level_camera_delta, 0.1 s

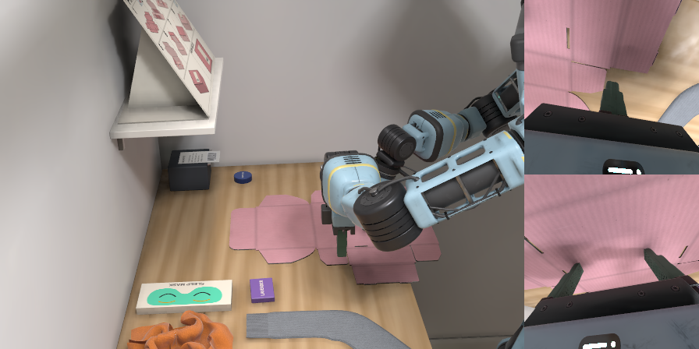R 216 918 1622, -36 93 -1, 2 0 -100, 110. L 139 888 1409, 0 100 0, -1 0 -100, 0. Base. Camera 1716, -2 44 90, 100 5 0

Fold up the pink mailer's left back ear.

R506512500500500497501 L498504500500500500501 B500500500
